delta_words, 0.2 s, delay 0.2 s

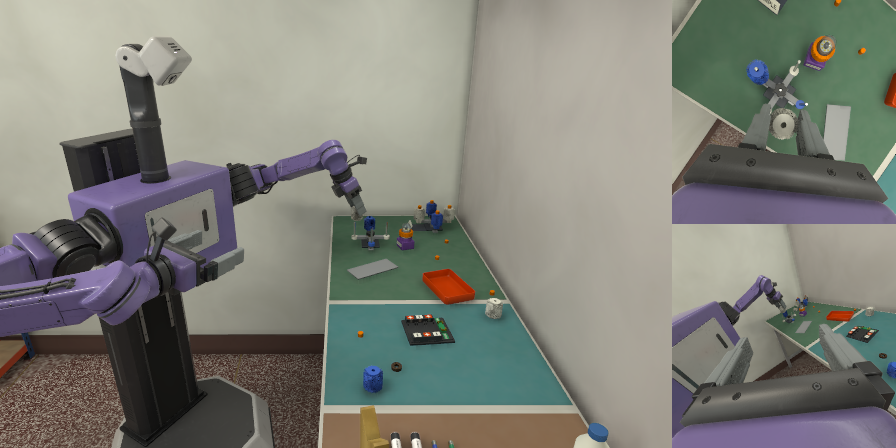R -229 360 747, 49 7 87, 86 12 -50, 94. L 66 522 1366, 39 90 17, 41 0 -91, 37. Camera 667, -1 39 92, 100 1 0

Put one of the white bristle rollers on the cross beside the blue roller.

R right 0 L left 7 down 15 away 30 ccw 5 close 37
